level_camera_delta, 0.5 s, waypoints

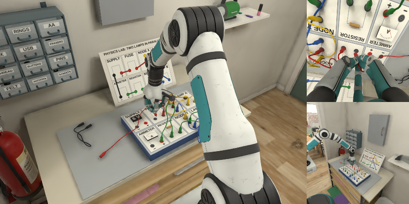R 13 690 792, 0 100 0, -99 0 13, 3, tips 0 -6 146, 12 -1 148, 4 9 147, -6 10 148, -11 -2 148. Base. Camera 811, 1 63 77, 100 -1 0

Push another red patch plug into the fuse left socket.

R497507498500500500497t500508495i493500497m500495499r503495497l506500497 B500500500
